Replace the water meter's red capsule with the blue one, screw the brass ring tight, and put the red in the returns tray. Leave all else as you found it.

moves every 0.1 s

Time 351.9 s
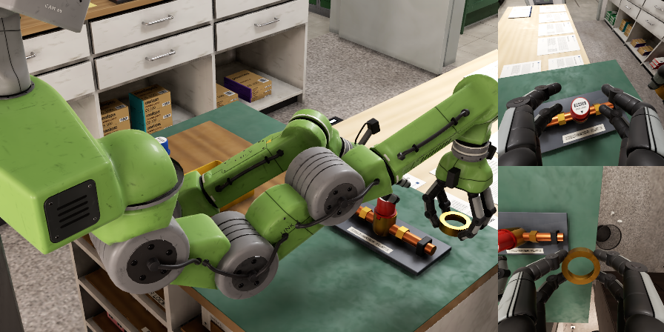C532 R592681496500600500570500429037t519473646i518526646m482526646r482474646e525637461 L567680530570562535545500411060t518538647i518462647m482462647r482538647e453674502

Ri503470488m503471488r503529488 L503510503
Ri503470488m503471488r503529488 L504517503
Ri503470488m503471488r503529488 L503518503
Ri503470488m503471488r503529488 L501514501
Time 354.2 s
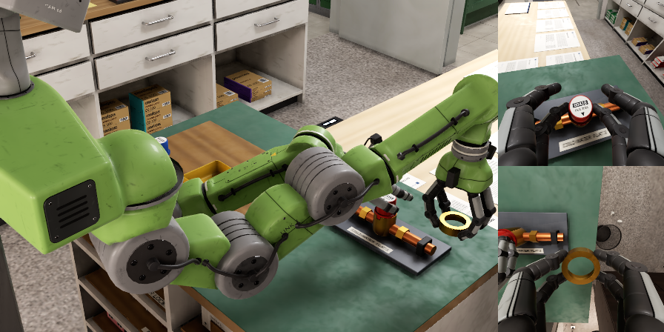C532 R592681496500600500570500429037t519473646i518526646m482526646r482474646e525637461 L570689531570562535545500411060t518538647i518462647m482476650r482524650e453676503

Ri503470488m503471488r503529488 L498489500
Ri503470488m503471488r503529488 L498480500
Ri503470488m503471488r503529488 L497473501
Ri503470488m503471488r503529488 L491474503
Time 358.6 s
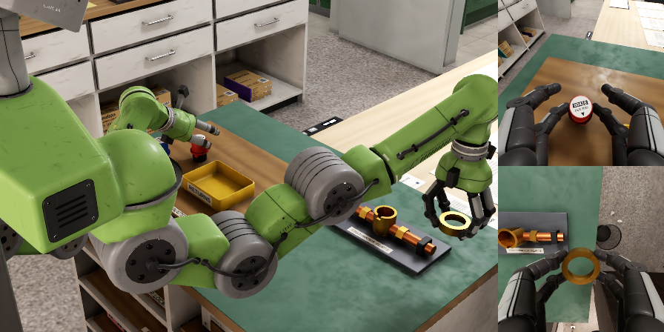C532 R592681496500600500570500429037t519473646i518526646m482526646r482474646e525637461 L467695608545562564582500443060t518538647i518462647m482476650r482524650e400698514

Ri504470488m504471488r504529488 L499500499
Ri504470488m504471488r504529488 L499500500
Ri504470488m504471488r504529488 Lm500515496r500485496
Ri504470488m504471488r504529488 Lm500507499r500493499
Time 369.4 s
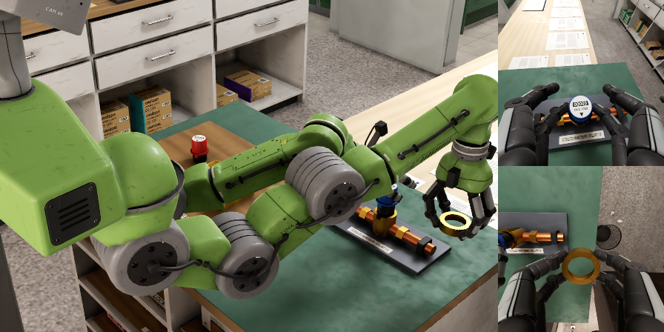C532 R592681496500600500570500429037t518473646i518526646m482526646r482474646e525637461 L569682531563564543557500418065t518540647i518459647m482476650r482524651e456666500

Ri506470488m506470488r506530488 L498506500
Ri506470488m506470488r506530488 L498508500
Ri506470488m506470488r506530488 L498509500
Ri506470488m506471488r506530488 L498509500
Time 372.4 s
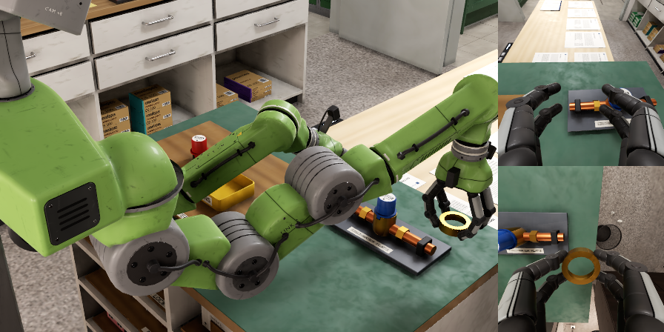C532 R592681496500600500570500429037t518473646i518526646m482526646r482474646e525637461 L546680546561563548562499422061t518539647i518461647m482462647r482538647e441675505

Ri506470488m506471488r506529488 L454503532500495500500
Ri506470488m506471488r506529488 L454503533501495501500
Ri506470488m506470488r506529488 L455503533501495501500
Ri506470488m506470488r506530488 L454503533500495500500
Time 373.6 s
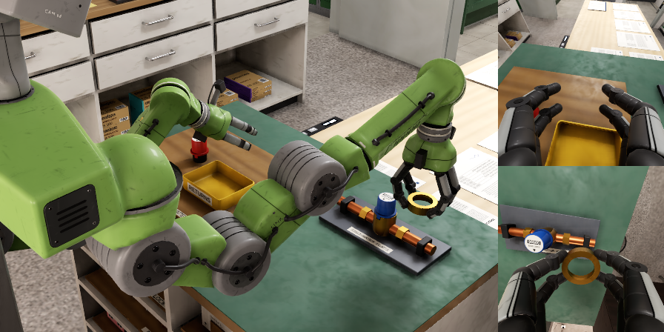C532 R579681515500600500580500441037t518473646i518526646m482526646r482474646e519639470 L487684589551562560577499436061t518539647i518461647m482462647r482538647e407689512

R469499541500490500500i506470488m506470488r506530488 L455502532501495500500
R473499535500491500500i506470488m506470488r506530488 L458502530501495500500
R479500527500493500500i506470488m506470488r506530488 L461502528500495500500
R486504518501496500500i506470488m506470488r506530488 L468501522500496500500
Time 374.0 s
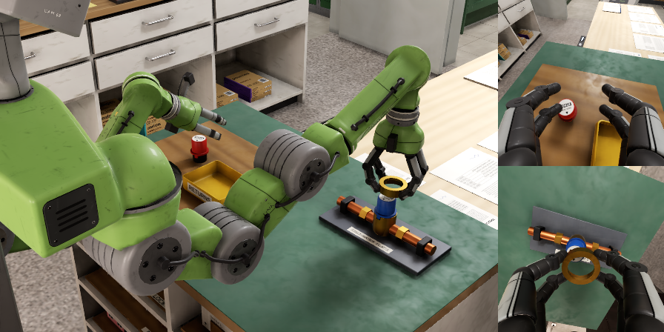C532 R569682529500600499587500450037t518473646i518526646m482526646r482474646e514638478 L470685602547562563581499441061t518539647i518461647m482462647r482538647e401690513

R492507509501498500500i506470488m506470488r506529488 L478501514
R496507502i506470488m506471488r506529488 L489500507
Ri506470488m506471488r506529488 L496499502
Ri506470488m506470488r506530488
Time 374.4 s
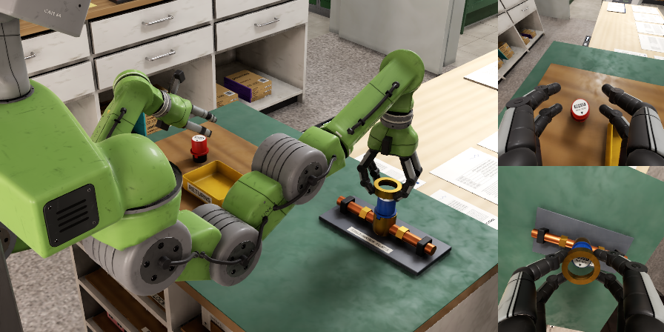C532 R568684531500600500587500451037t518473646i518526646m482526646r482474646e513641479 L466685606546562564581499442061t518539647i518461647m482462647r482538647e400690513

Ri506470488m506470488r506530488
R499499499i506470488m506470488r506530488
Ri506470488m506470488r506530488
Ri506470488m506470488r506530488
Ri506470488m506471488r506529488 L500500498
Ri506470488m506471488r506529488
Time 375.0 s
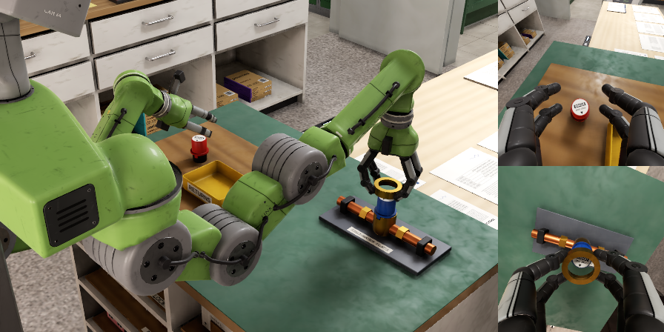C532 R568684531500600500587500451037t518473646i518526646m482526646r482474646e513641479 L466685605546562564581499442061t518539647i518461647m482462647r482538647e400690513

Ri506470488m506471488r506529488 L500499498
Ri506470488m506470488r506530488
Ri506470488m506470488r506530488
R499500499i506470488m506470488r506530488
R500504498500499500500i506470488m506470488r506530488
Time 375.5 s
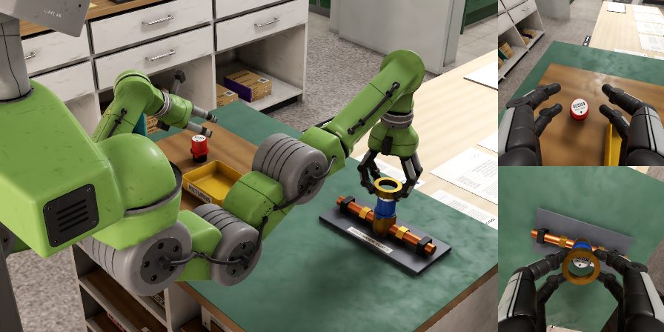C532 R568684531500600500587500451037t518473646i518526646m482526646r482474646e513641479 L466685605546562564581499442061t518539647i518461647m482462647r482538647e400690513

R500509497500497500500i506470488m506470488r506530488
R500514498500493500500i506470488m506471488r506529488
R499517499500490500500i506470488m506471488r506529488
R499519499500488500500i506470488m506471488r506529488
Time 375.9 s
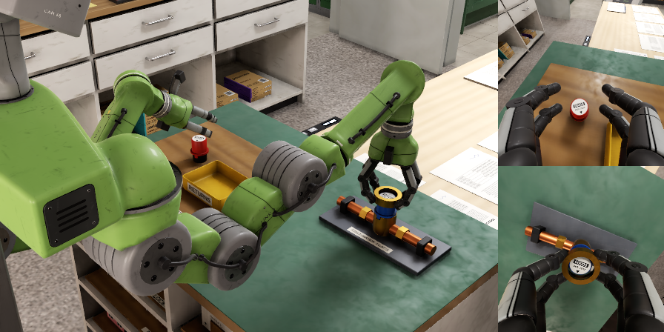C532 R568690530500600500592500460037t518473646i518526646m482526646r482474646e513645479 L466685605546562564581499442061t518539647i518461647m482462647r482538647e400690513

R499518499501488500500i506470488m506470488r506530488
R499515499501490500500i506470488m506470488r506530488e499505499
R498511499500493500500i506470488m506470488r506530488e498498499 Le502505502
R498506499500498499500i506470488m506470488r506530488
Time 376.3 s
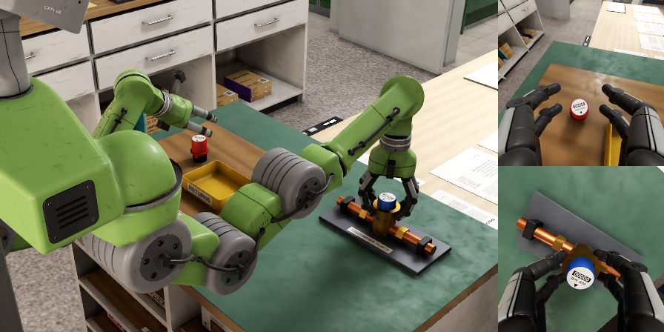C532 R568697530499600500597501474037t518473646i518526646m482526646r482474646e513647478 L466685605546562564581499442061t518539647i518461647m482462647r482538647e400690513

R499502499500503500500i506470488m506470488r506529488
R499500498500508500500i506470489m506471489r506530488e502508502 Le501499501
R499500498500517500500i506470488m506470488r506530488
R499500498500535500500i506470488m506470488r506530488
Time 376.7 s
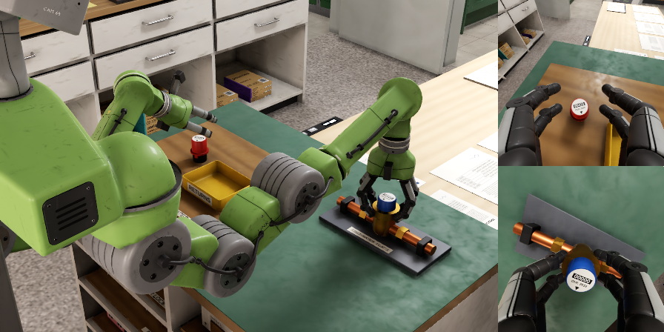C532 R568698530500600500592500462037t518473646i518526646m482526646r482474646e513650478 L466685605546562564581499442061t518539647i518461647m482462647r482538647e400690513

R499500498500552501500i506470488m506470488r506530488
R498500498500559500500i506470489m506470489r506530488e503505502 Le502504503
R498500499500559500500i506470488m506470488r506530488
R498500499500559500500i506470488m506470488r506530488
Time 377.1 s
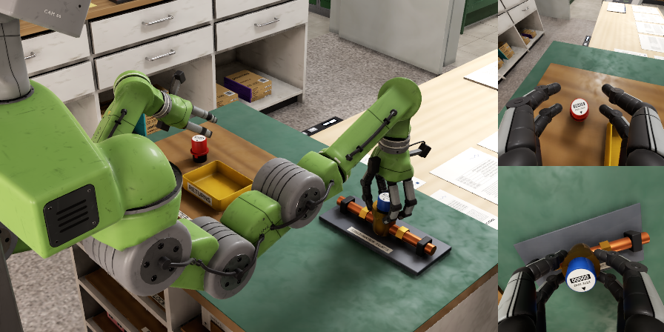C532 R568698531500600500534500406037t518473646i518526646m482526646r482474646e513653479 L466685605546562564581499442061t518539647i518461647m482462647r482538647e400691514

R498500499501559500500i506470488m506470488r506530488
R498500499501559500500i506470488m506470488r506530488
R499500499500560500500i506470488m506470488r506530488
R499500499500559500500i506470488m506470488r506530487e501503502
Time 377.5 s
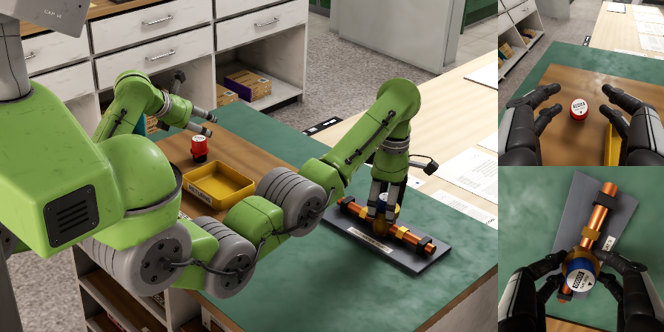C532 R568698531500600500448500414037t518473646i518526646m482526646r482474646e514658480 L466685605546562564581499442061t518539647i518461647m482462647r482538647e400691514

R499500499500559500500t499522491i506469488m506470488r506531487
R499500499500560500500i506470488m506470488r506531487e502501501
R499500499500560500500i506469488m506470488r506531487e501500500
R499500499500559500500i506469487m506469487r506531487e501500500
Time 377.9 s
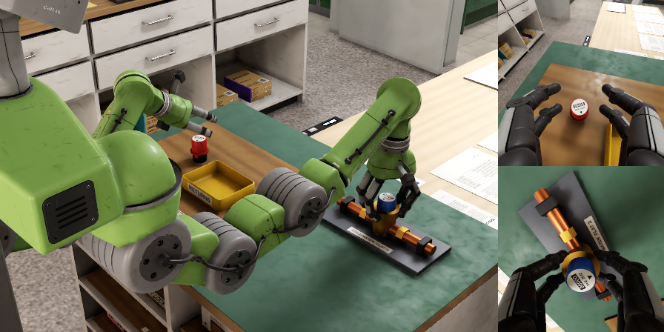C532 R568698531500600500401500487037t518473645i518526646m482526646r482474646e514658480 L466685605546562564581499442061t518539647i518461647m482462647r482538647e400690513

R499500499500559500500t499523491i506468487m506468487r506532486e500501500
R499500499500559500500i506467487m506468487r506533486e500501500
R499500499500559500500i506467487m506467487r506533486e501500500
R499500499500560500500i506467487m506467487r506533486e501500500
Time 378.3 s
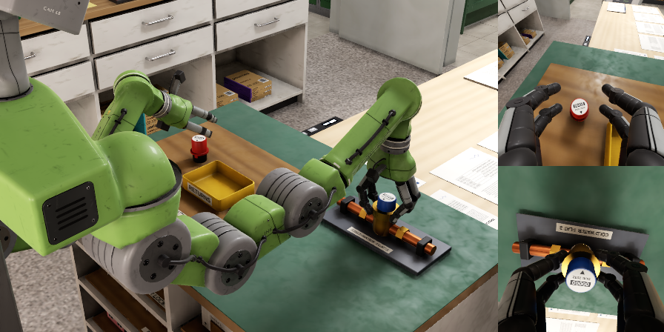C532 R568698531500600500428500569037t519474645i518526646m482526646r482474646e514658480 L466685605546562564581499442061t518539647i518461647m482462647r482538647e400691513

R499500499500560500500i506467487m506468487r506533486e501500500
R499500498500559500500i506467487m506468487r506532486e500501501
R499500498500559500500i506468487m506468487r506532486e500501501
R499500499499559500500i506468487m506468487r506532486e500499501
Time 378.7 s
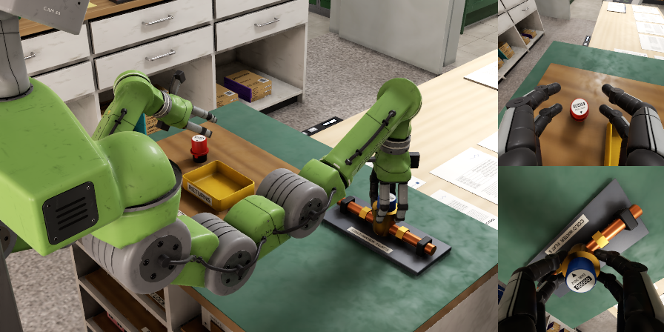C532 R568698531500600500508500600037t519474645i518526646m482526646r482474646e514658480 L466685605546562564581499442061t518539647i518461647m482462647r482538647e400691513

R499500498499560500500i506468487m506468487r506532486e500499501
R499500498500559500500i506468487m506468487r506532486e500500500
R499500498500560500500i506467487m506468487r506532486
R499500498500560500500i506468487m506468487r506532486e502505501
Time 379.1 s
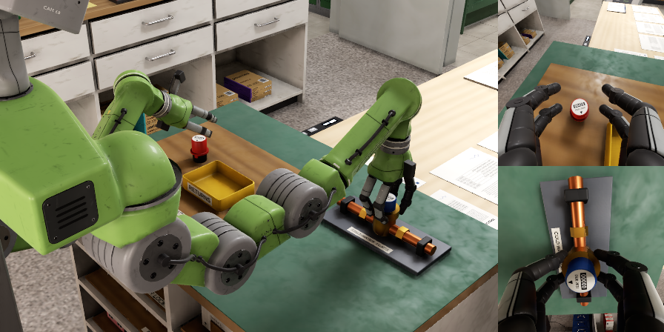C532 R568698530500600500583500555037t519474645i518527646m482526646r482474646e515659480 L466685605546562564581499442061t518539647i518461647m482462647r482538647e400690513

R499500499500559500500i506467487m506468487r506532486
R499500498500559500500i506467487m506468487r506532486
R499500498500554500500i506467487m506468487r506532486
R499500498500532500500i506467487m506468487r506532486
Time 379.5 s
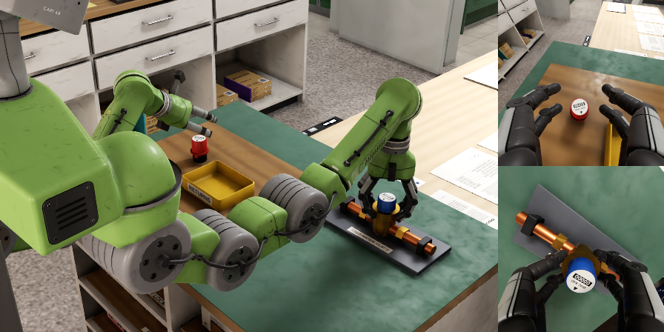C532 R568698530500600500596500473037t519474645i518526646m482526646r482474646e515662481 L466685605546562564581499442061t518539647i518461647m482462647r482538647e400691513

R499500498500511500500i506467487m506468487r506532486
Ri506467487m506468487r506532486
Ri506467486m506468486r506532486
Rt499517494i503476492m503476492r503523492
Rt500505499i501493499m501493499r501507499
Rt500499500i500501500m500501500r500499500
R499501498500499501500t500499500i500501500m500501500r500499500
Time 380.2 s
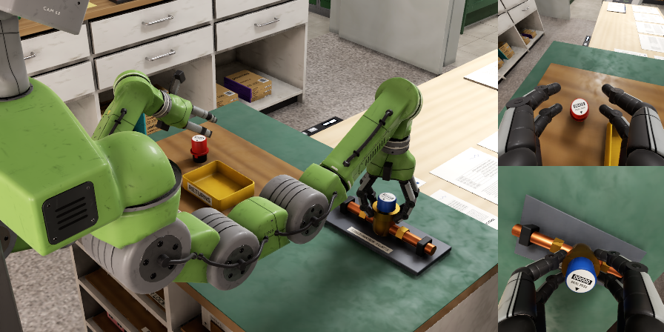C532 R568698530500600500593500463040t519472646i518528646m482527646r482472646e515662481 L466685605546562564581499442061t518539647i518461647m482462647r482538647e400691513

Rt500498500i500501500m500502500r500499500
R499500499500498500500t500498500i500501500m500502500r500499500
R499499499501496500500t499495500i500506500m500506500r500495500
R498499499501492500500t499494500i500507500m500506500r500494500
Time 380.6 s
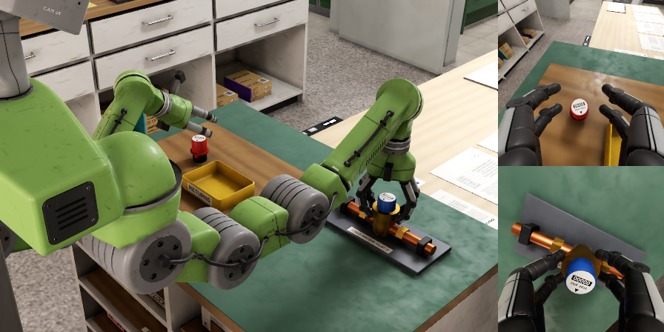C532 R568698530500600500594500466046t519469646i518530646m482530646r482470646e515662481 L466685605546562564581499442061t518539647i518461647m482462647r482538647e400691513

R499499499500484500500t499496501i500505500r500494500
R499499499500465500500t500499501r500497500
R499497499500449500500
R499498498500442500500
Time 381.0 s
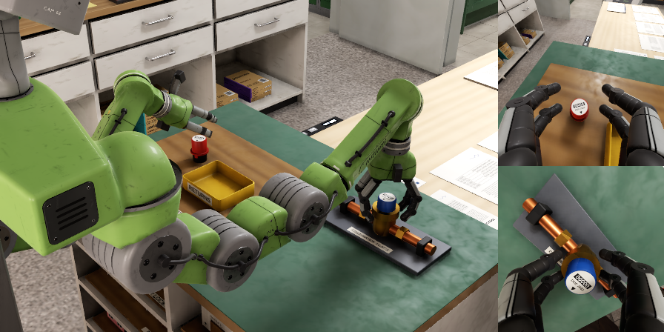C532 R568698530499600500599501514054t518465647i518535646m482535646r482465646e515660480 L466685605546562564581499442061t518539647i518461647m482462647r482538647e400691513

R498499499500441500500
R498499499500441500500
R499498499501441500500
R500499499500440500500
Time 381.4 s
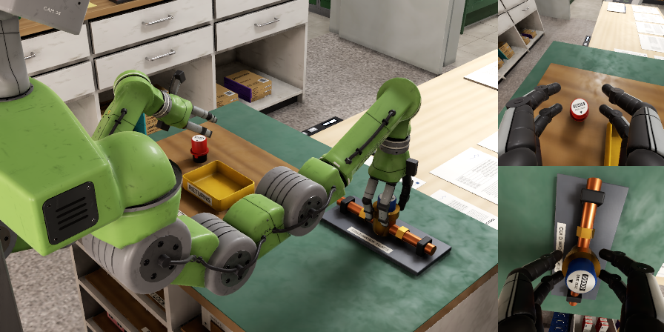C532 R568698531500600500551500586054t518466647i518535646m482535646r482465646e514657480 L466685605546562564581499442061t518539647i518461647m482462647r482538647e400691513

R499500498500440500500
R499499499500441500500
R499499499500441500500
R499498499500441500500
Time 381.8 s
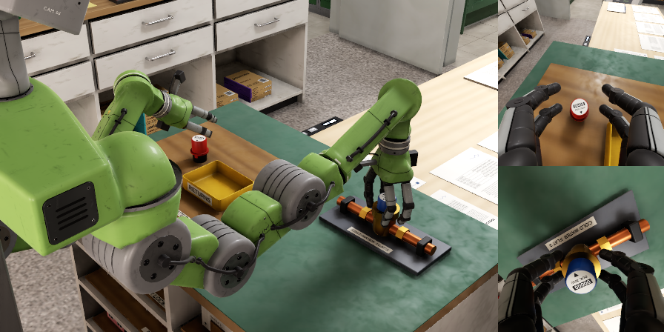C532 R568698531500600500464500593054t518466647i518535646m482535646r482465646e513653479 L466685605546562564581499442061t518539647i518461647m482462647r482538647e400691513

R499498499500441500500
R499499499500440500500e499495500
R499499499501440500500e499501500
R499499499500441500500e500501500
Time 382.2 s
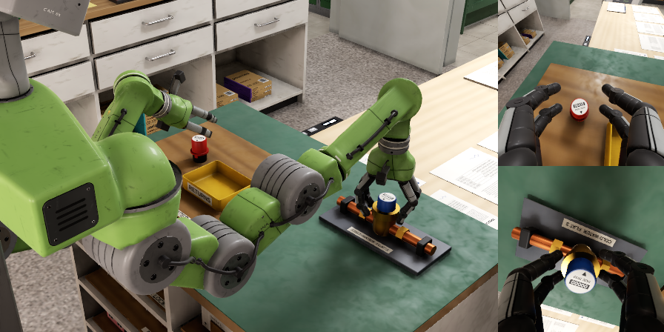C532 R568698531500600500405500530054t518466647i518535646m482535646r482465646e513650478 L466685605546562564581499442061t518539647i518461647m482462647r482538647e400691514

R499498499500441499500e500500501
R499499499500441500500e500500501
R499499498500441500500e500500501
R499499498500441500500e501501500
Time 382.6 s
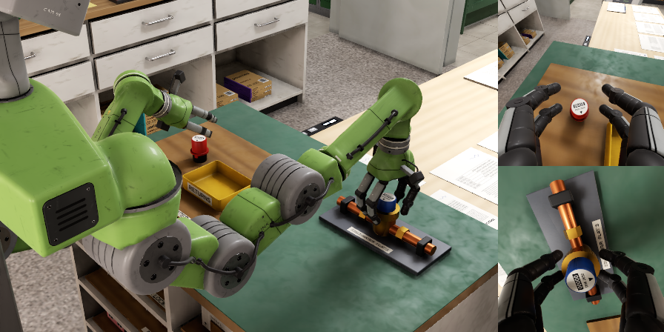C532 R568698531500600500417500445054t518466647i518535646m482535646r482465646e513650478 L466685605546562564581499442061t518539647i518461647m482462647r482538647e400691514

R499499499500440500500e500500501
R499499499500441500500e501498501
R499499499500441500500e500499501
R499499499500441500500e500502501
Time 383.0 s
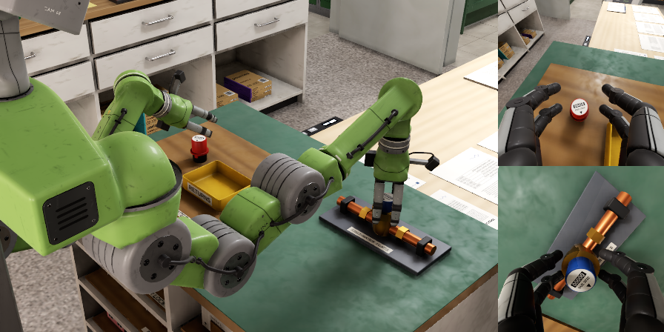C532 R568698530500600500491500400054t518466647i518535646m482535646r482465646e513650478 L466685605546562564581499442061t518539647i518461647m482462647r482538647e400691514

R499499499501440500500e500500501
R499499499501440500500e501499500
R499499499500442500500e500499501
R499499499500446500500
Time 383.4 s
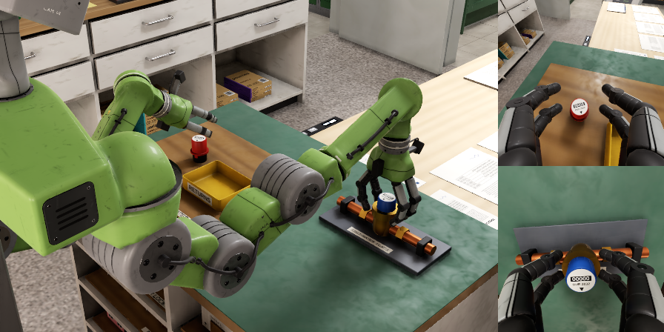C532 R568698531500600500572500431054t518466647i518535646m482535646r482465646e513650478 L466685605546562564581499442061t518539647i518461647m482462647r482538647e400691513

R499498499500451500500
R499499499500465500500
R499500499500484500500
hold
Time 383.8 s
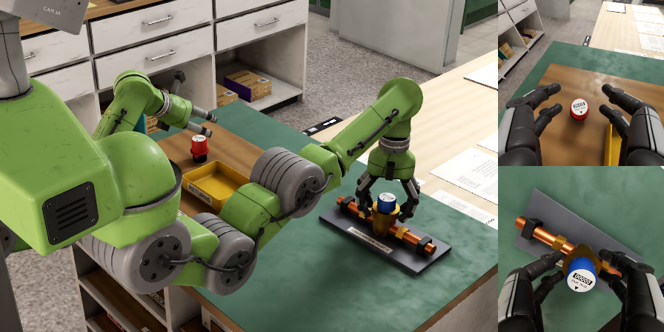C532 R568698531500600500597500475054t518466647i518535646m482535646r482465646e512647478 L466685605546562564581499442061t518539647i518461647m482462647r482538647e400691513

hold
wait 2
R500499498
R501499498
hold
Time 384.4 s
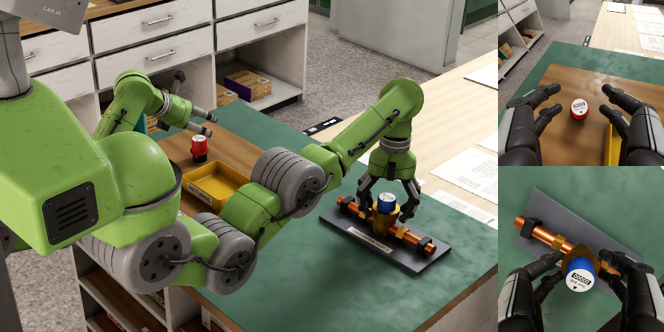C532 R568698530500600500597500475054t518466647i518535646m482535646r482465646e513647478 L466685605546562564581499442061t518539647i518461647m482462647r482538647e400691513

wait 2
Rt500505500i500495500m500495500r500505500
Rr500510500
Rt500505500i500495500r500504500
Rt500499500i500495500m500495500r500504500
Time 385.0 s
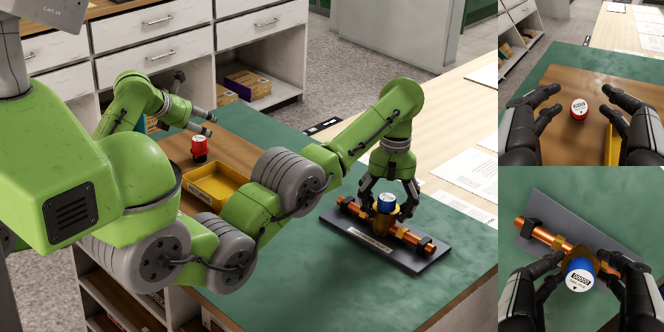C532 R568698530500600500597500475046t518469647i518531646m482531646r482470646e513647478 L466685605546562564581499442061t518539647i518461647m482462647r482538647e400691513

R500499498500501500500t500499500i500495500r500498500
R500499498500503500500t500501500i500499500m500499500r500501500
R499500499500507500500t500516496i500481495m500481495r500521495e501508501 Le501499501
R498500499500515500500t500530489i500464484m500463484r500540483
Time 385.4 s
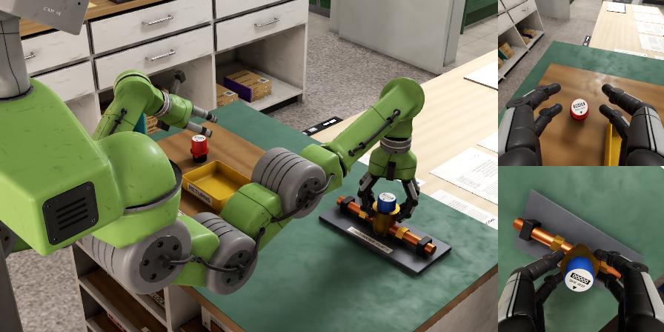C532 R568698530500600500595500470041t518470647i518527646m482526646r482471646e513648478 L466685605546562564581499442061t518539647i518461647m482462647r482538647e400690513

R498499499500533500500t500538482i500452472m500453473r500550472
R499499499500550500500t500533485i500456476m500457476r500545476
R499499499500558500500t499529488i500460480m500461480r500540480
R500499499500559499500t499526490i500463483m500464483r500537483
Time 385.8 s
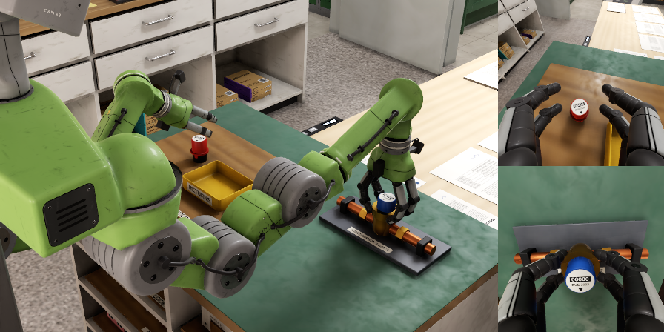C532 R568698530499600500557500418037t520473645i518526646m482525645r482473646e513653479 L466685605546562564581499442061t518539647i518461647m482462647r482538647e400690513

R500499499500559499500t499524491i500465485m500466485r500535485
R500499499500559500500t499523491i500466485m500467485r500534485
R500499499500560500500t499523492i500467486m500468486r500533486
R500499499500560499500t499522492m500469486e502504501
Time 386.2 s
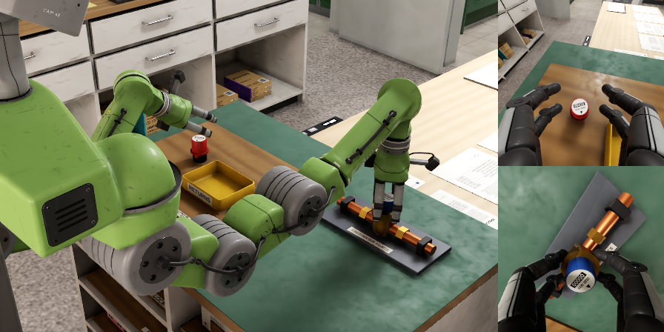C532 R568698530500600500471500404037t520473645i518526646m482525646r482473646e514658480 L466685605546562564581499442061t518539647i518461647m482462647r482538647e400691513

R500499499500559499500i500468487m500469487e500499501 Le502503502
R500499498500559500500r500532487
R501499498500560500500e502500501
R501499498500559500500e501497500
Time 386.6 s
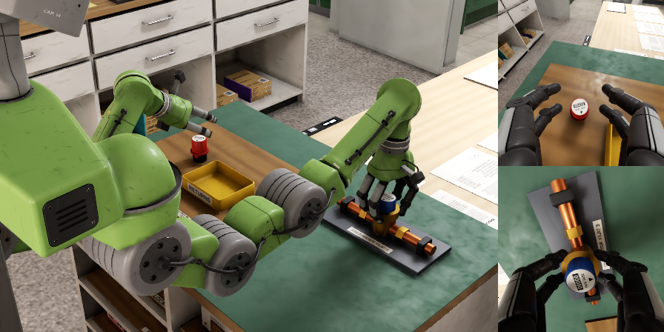C532 R568698531500600500407500463037t520473645i518526646m482525646r482473646e514658480 L466685605546562564581499442061t518539647i518461647m482462647r482538647e400691514

R500499498500559499500
R500499498500560500500e502502502
R500499498500560500500e502498501
R500499497500559500500e500496500 Le500500500
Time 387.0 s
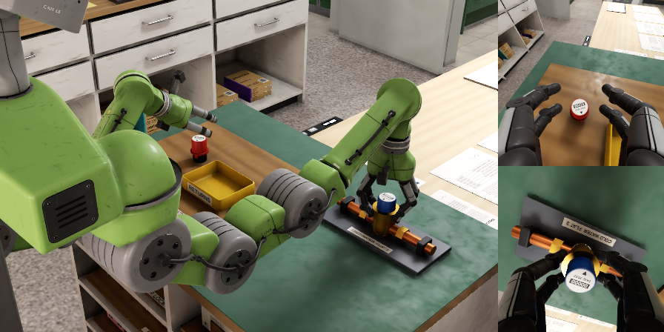C532 R568698531500600500413500549037t520473645i518526646m482525646r482473646e514658480 L466685605546562564581499442061t518539647i518461647m482462647r482538647e400690513

R500499497500559500500
R500499497500559500500
R500499497499560500500
R499499498500560500500t498521493i501468487m501469487r501532487
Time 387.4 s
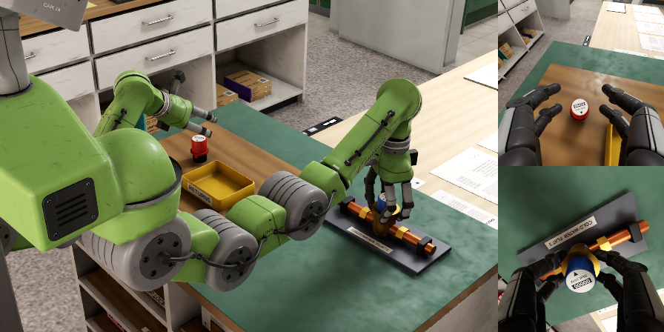C532 R568698531500600500484500599037t520473645i518526646m482525646r482473646e515660480 L466685605546562564581499442061t518539647i518461647m482462647r482538647e400690513

R499499498500559500500
R499499497500559500500i501468487m501469487r501532487
R499499498500560500500i501468487m501469487r501532487
R499499498500560500500i501468487m501469487r501532487
